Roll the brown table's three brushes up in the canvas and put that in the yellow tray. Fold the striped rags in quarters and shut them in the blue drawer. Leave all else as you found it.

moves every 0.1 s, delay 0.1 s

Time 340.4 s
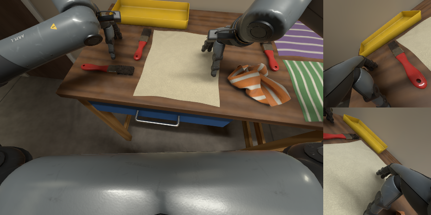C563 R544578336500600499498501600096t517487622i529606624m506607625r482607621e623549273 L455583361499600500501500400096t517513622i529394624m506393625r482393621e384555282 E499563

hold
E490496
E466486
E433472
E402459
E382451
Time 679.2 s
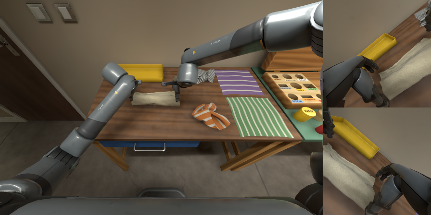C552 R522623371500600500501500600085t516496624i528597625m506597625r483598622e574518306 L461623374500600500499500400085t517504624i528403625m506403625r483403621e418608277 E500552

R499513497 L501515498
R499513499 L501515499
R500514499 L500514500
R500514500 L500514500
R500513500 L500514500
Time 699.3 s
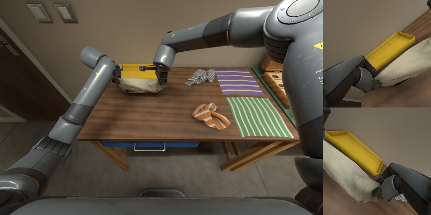C552 R498612386500600500501500600000t515537624i524550625m506551625r487547621e558523311 L439612386499600500499500400000t515461624i524449625m506453625r487452621e412599284 E500552

R478498511 L479497512
R478498511 L479498511
R482498509 L483499509
R488499506 L488499506
R495499503 L494499503
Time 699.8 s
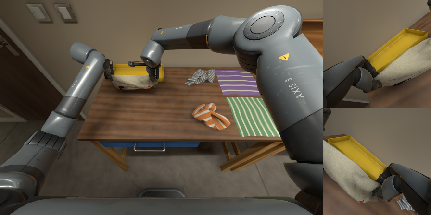C552 R488611391501600500501500600000t515537624i524550625m506551625r487547621e549530312 L429612392499600500499500400000t515461624i524449625m506453625r487452621e410595286 E500552

hold
hold
hold
hold
hold
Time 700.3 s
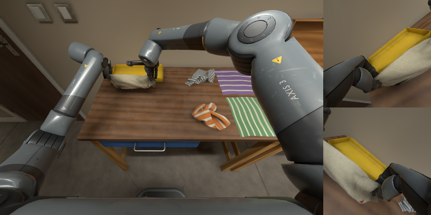C552 R487611392500600500501500600000t515537624i524550625m506551625r487547621e548530312 L428612393499600500499500400000t515461624i524449625m506453625r487452621e410595287 E500552

L500499499
R500499499
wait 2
R500497501 L500497501
R500493503 L500492502
R500490503 L500489503
R501488503 L500488503
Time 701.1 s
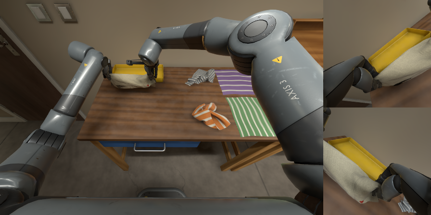C552 R487609393500600500501500600000t515537624i524550625m506551625r487547621e548530312 L428610393499600500499500400000t515461624i524449625m506453625r487452621e410594288 E500552

R501488503 L501489503
R500489503 L501489503
R500492502 L500492503
R500496501
hold
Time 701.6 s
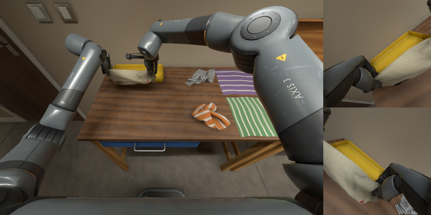C552 R487604395500600500501500600000t515537624i524550625m506551625r487547621e548529312 L428605395499600500499500400000t515461624i524449625m506453625r487452621e411591290 E500552

hold
hold
hold
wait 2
B504500500
B515500500
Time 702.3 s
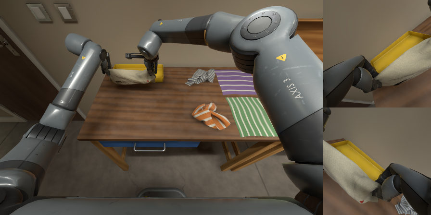C552 R487604395500600500501500600000t515537624i524550625m506551625r487547621e548529313 L428605396499600500499500400000t515461624i524449625m506453625r487452621e411591291 E500552

B529500501
B541500503
B548500504
B550501504
L500499499500500499500 B548501504
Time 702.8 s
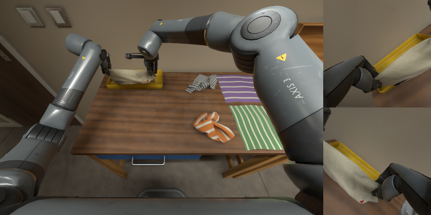C552 R487605394500600500501500600000t515537624i524550625m506551625r487547621e549528308 L428605395499600500499500400000t515461624i524449625m506453625r487452621e411591287 E500552

B540501502
B528500500
B514500499
hold
hold
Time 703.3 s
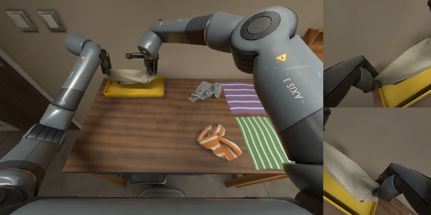C552 R487605394500600500501500600000t515537624i524550625m506551625r487547621e548529311 L428606395500600500499500400000t515461624i524449625m506453625r487452621e411591289 E500552

hold
hold
hold
R501501502
hold
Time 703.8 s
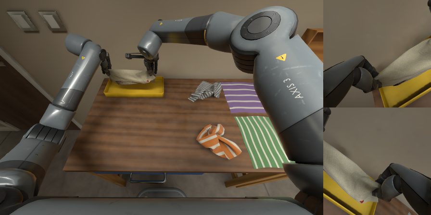C552 R487605395500600500501500600000t515537624i524550625m506551625r487547621e548529312 L428605395500600500499500400000t515461624i524449625m506453625r487452621e411591290 E500552

hold
hold
hold
hold
hold
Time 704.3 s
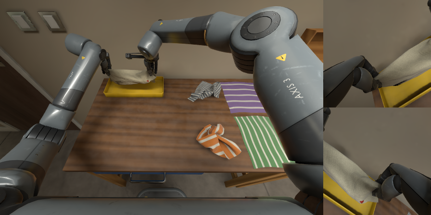C552 R487604395500600500501500600000t515537624i524550625m506551625r487547621e548529312 L428605395500600500499500400000t515461624i524449625m506453625r487452621e411591290 E500552

hold
R500504499 L500504499
R500510500 L500510500
R500515501 L500515501
R500516501 L499517501
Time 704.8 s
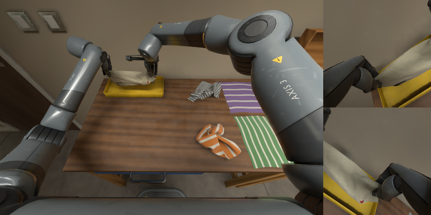C552 R487608395500600500501500600000t515537624i524550625m506551625r487547621e548531313 L428609396500600500499500400000t515461624i524449625m506453625r487452621e411593289 E500552

R500516501 L499516501
R499514501 L500513501
R500511502 L500511502
R501509503 L500510503
R500508503 L500508503
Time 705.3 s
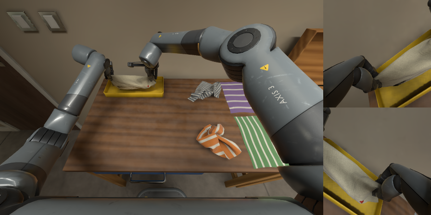C552 R487616396500600500501500600000t515537624i524550625m506551625r487547621e546536313 L428616397500600500499500400000t515461624i524449625m506453625r487452621e412595288 E500552

R500506504 L501506504
R500506504 L500506504
R500506505 L500506505
R500505505 L500505505
R500505505 L500505506
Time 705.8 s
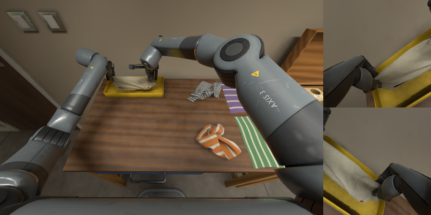C552 R487620399500600500501500600000t515537624i524550625m506551625r487547621e544541314 L428620399500600500499500400000t515461624i524449625m506453625r487452621e414594290 E500552

R500504506 L500504506
R500504507 L500504507
R500504507 L501504507
R500504507 L501504507
R500504507 L500505506
